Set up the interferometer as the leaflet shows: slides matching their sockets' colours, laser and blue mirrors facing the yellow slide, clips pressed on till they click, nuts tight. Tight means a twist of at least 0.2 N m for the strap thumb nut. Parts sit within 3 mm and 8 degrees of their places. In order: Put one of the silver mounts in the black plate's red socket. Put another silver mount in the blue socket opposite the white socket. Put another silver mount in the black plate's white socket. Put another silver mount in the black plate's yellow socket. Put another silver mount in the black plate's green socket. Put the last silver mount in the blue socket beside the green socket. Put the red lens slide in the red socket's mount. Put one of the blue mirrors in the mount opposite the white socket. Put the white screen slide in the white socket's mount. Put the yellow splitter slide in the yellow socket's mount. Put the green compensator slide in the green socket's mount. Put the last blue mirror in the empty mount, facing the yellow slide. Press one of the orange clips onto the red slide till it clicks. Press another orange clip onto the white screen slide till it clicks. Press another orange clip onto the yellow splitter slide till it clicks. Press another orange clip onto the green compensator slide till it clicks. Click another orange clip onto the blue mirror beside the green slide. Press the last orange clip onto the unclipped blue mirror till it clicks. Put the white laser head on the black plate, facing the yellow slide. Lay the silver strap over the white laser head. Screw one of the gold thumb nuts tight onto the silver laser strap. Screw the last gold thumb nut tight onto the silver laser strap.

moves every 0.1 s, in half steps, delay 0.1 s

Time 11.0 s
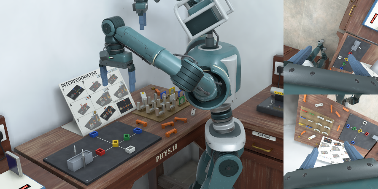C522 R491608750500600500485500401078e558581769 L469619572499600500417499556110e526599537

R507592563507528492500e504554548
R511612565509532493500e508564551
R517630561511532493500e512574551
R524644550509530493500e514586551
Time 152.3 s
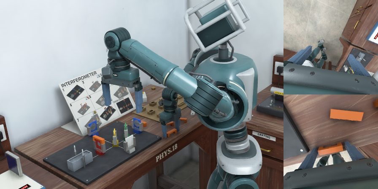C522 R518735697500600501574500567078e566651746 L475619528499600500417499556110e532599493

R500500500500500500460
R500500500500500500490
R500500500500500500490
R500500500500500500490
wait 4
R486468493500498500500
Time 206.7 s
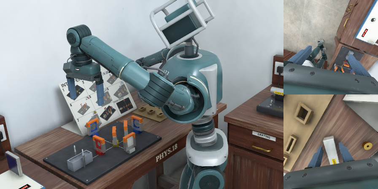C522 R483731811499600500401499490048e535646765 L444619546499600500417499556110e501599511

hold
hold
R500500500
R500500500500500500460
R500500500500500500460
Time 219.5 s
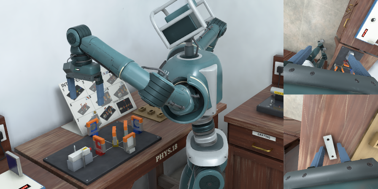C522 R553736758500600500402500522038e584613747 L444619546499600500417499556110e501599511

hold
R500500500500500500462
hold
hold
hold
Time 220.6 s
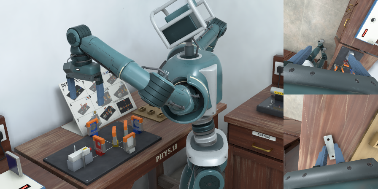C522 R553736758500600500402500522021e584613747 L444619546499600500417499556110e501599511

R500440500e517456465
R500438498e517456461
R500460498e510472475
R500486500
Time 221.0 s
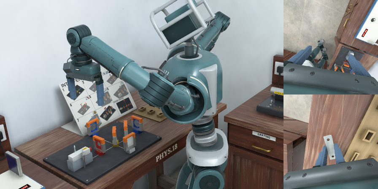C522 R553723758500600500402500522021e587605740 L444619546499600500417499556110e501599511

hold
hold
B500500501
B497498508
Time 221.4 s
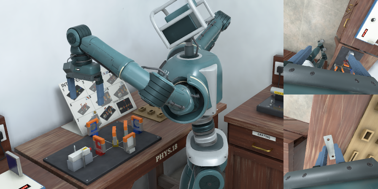C522 R553723758500600500402500522021e587603739 L444619546499600500417499556110e501599511

B493493522
B487488537
B483484550
B480482561
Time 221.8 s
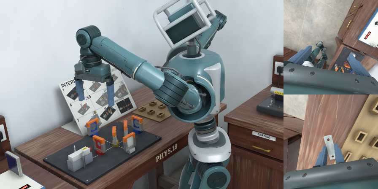C522 R547723762500600500401500514021e584603744 L455619541500600500413500549110e512599511

B478479568
B477478570
B478478569
B479480565
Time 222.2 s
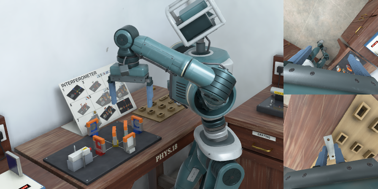C522 R530723768500600500400500493021e571603757 L486619533499600500405499530110e546599515

B482483557
B485487545
B490491532
B495495516
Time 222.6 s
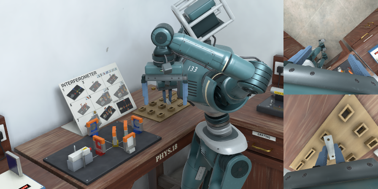C522 R517723770500600499403500477021e557603767 L510619532499600500401499515110e574599524

hold
hold
hold
hold
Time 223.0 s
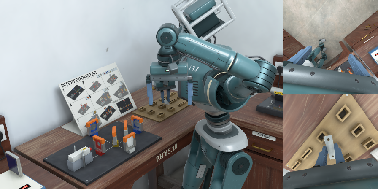C522 R515723770500600500403500476021e554603768 L512619531499600500401499513110e579599526

hold
hold
R496496498
R483476483500496500500
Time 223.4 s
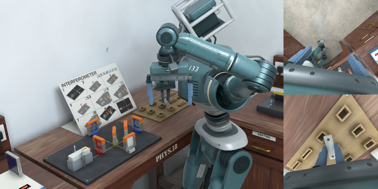C522 R515723770500600499403500476021e554603768 L512619531499600500401499513110e578599526

R465454463500494500500
R442446449500492500500
R420450442500490500500e473500506
R409462435500488500500e456516519
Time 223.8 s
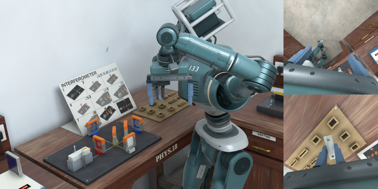C522 R505713762500600500404500471021e553600766 L512619531499600500401499513110e579599526

R407470429498488500500e442528526
R412476423498488500500e432536527
R416478415500488500500e424546526
R423480408500490502500e416556522
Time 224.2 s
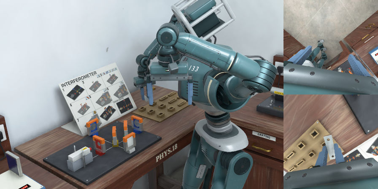C522 R485706746500600499407500462021e541605772 L512619532499600500401499513110e579599526

R431482403500490502500
R442486395500488500500
R450488390500488500500
R456488388498490502500
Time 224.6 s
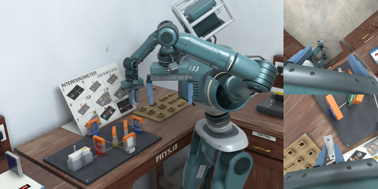C522 R470702725501600500411500455021e522619776 L512619532499600500401499513110e579599526

R458490387498490502500
R456492386500488500500
R452494386500488500500
R446496388500488502500e396584414
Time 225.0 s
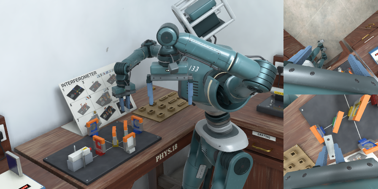C522 R460700700500600500415500448021e497642770 L512619532499600500401499513110e579599526

R442498391500488502500e407564403
R436500397500488500500e419550398
R433502399498490500500
R431500399498490502500
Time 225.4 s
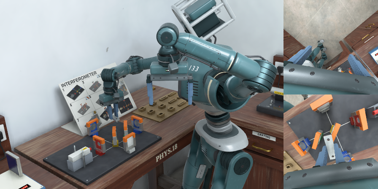C522 R447700678501600500420501440021e476658749 L512619531499600500401499513110e579599526

R429500400500488502500
R429500400500488502500
R429500400498488502500
R429502400498488502500
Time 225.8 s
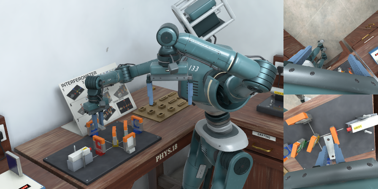C522 R431699656501600500425501434021e464661725 L512619531499600500401499513110e579599526

R431506403500488502500
R438514413500490502500
R447522428498492502500
R460528449498492502500
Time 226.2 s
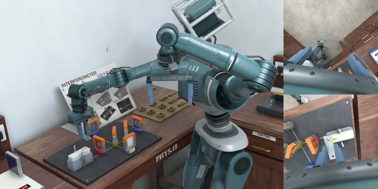C522 R417701636501600500430501429021e458657701 L512619531499600500401499513110e579599526

R472528466
R483518483
R494508496498498502500
hold
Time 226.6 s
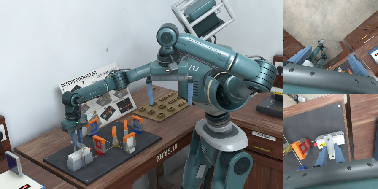C522 R412705630500600500432500427021e459656689 L512619531499600500401499513110e579599526

hold
hold
hold
R498502500
R498506502
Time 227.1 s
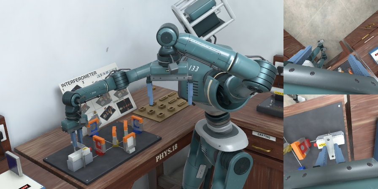C522 R412705630500600499433499426021e459656689 L512619531499600500401499513110e579599526

R500510502
R500512502502500498500
R500512500
R500510498
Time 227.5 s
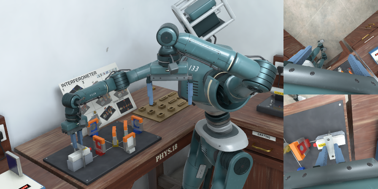C522 R412708630501600500433501426021e459657689 L512619532499600500401499513110e579599526

R500510500
R500510502
R500510500
R500510500
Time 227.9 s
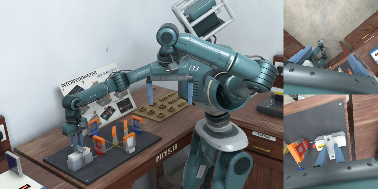C522 R412710630501600500433501426021e459657688 L512619532499600500401499513110e579599526

R500510500
R500510500
R500510500
R500510500
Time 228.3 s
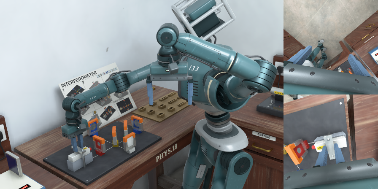C522 R412712630501600500433501426021e460658688 L512619531499600500401499513110e579599526

R500510500
R500510500
hold
R500502500
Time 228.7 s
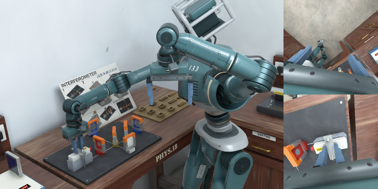C522 R412714630501600500433501426021e460659688 L512619532499600500401499513110e579599526

hold
hold
R500502500500500500517
hold
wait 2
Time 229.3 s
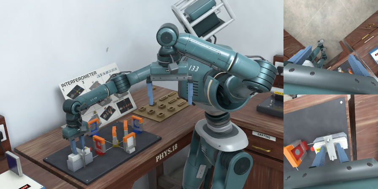C522 R412714630501600500433501426037e460659688 L512619531499600500401499513110e579599526

hold
R500500500
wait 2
R500464502500516500504
R502428506500534500500
R503408510502548502500
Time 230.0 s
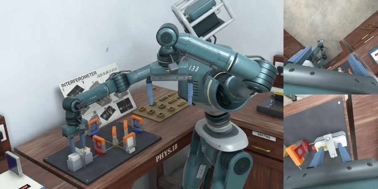C522 R412709631501600500427500432042e460658688 L512619531499600500401499513110e579599526

R507410517502558502500
R516416531502562500500
R524428550502562500500e490478557
R533454569504562500500e492474582
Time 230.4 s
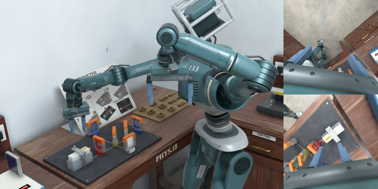C522 R415690636500600501405500469042e457652694 L512619531499600500401499513110e579599526

R542482581504562498500e499484596
R548498588502562498500
R548502588502562498500
R546500588502562496500
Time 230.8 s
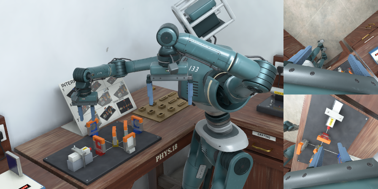C522 R424686653500600503401500515042e458649714 L512619532499600500401499513110e579599526

R546502588502562496500
R546502588504562496500
R548502588504562496500
R548502588502562496500
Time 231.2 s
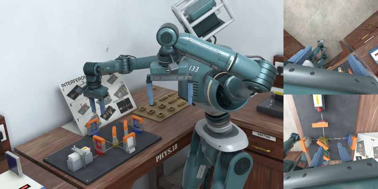C522 R434686672503600504418500558042e464651732 L512619532499600500401499513110e579599526

R548502588502562496500
R546502588502562496500
R546502586502562496500
R546502586500562496500
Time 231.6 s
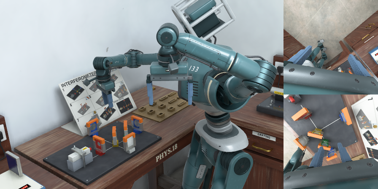C522 R445686691507600503453501588042e475650751 L512619531499600500401499513110e579599526

R546502586500562496500
R546500586500562496500
R546500586500562496500
R546500586500562496500
